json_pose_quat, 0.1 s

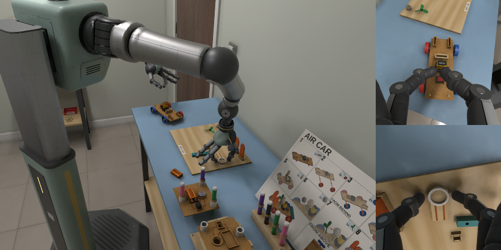R 346 -506 30, 0 1 -100, -76 64 0, 40, tips 0 -30 145, 23 100 132, 0 28 147, -23 102 129. L 547 5 152, -23 -74 -64, -95 30 0, 3, tips 0 11 145, 23 -101 131, 0 -9 146, -23 -101 131. Base. Camera -479 -930 743, 69 51 -52, 60 -80 2
{"right": {"position": [0.346, -0.506, 0.030], "rotation": [0.002, -0.422, 0.907, 0.002], "gripper": 0.040, "thumb": [0.000, -0.030, 0.145], "index": [0.023, 0.100, 0.132], "middle": [0.000, 0.028, 0.147], "ring": [-0.023, 0.102, 0.129]}, "left": {"position": [0.547, 0.005, 0.152], "rotation": [0.343, 0.533, -0.730, 0.254], "gripper": 0.003, "thumb": [0.000, 0.011, 0.145], "index": [0.023, -0.101, 0.131], "middle": [0.000, -0.009, 0.146], "ring": [-0.023, -0.101, 0.131]}, "base": [0.000, 0.000, 0.000]}

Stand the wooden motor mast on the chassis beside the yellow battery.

{"right": {"position": [0.345, -0.506, 0.025], "thumb": [0.000, -0.031, 0.145], "index": [0.023, 0.103, 0.128]}, "left": {"position": [0.547, 0.005, 0.153], "index": [0.023, -0.103, 0.129], "middle": [0.000, -0.010, 0.147], "ring": [-0.023, -0.103, 0.129]}}
